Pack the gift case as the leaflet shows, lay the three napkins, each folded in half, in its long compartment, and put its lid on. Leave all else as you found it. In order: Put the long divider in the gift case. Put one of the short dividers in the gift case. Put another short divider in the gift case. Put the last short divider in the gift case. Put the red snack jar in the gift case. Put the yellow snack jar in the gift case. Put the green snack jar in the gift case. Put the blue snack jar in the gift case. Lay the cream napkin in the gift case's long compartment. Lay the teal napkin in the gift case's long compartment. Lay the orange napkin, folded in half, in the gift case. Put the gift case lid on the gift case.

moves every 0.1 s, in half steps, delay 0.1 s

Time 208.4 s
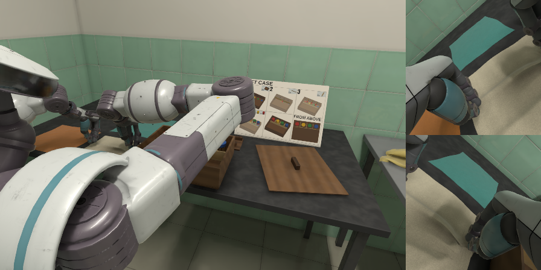C526 R426629488506600499523500597000t520552653i531565655m506563654e523553420 L379627502495600504460502408000t520449653i530435655m506436654e268591427

Rt501502499i500499500
Rt500497501i500505502m500498498
Rt500483503i499524505m501489486
Rt498460504i497545503m502484463
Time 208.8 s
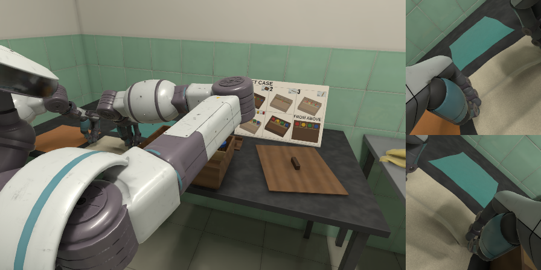C526 R426629488506600499523500597000t520550653i531569656m506562652e523553420 L379627502495600504460502408000t520449652i530435655m506437654e268591427

Rt500450501i496552497m503490453
Rt502455497i495534495m501503459
Rt502472495i494520494
Rt501486497
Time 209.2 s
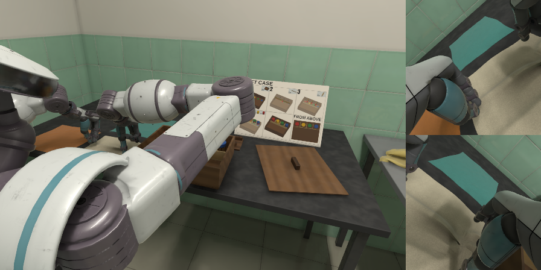C526 R426629488506600499523500597073t521495654i526624655m509552598e523553420 L379627502495600504460502408000t520449652i530435655m506437654e268591427

Rm500501497
Ri499504499
Lt501499500i500499501
Lt500512503i499482504m501506494
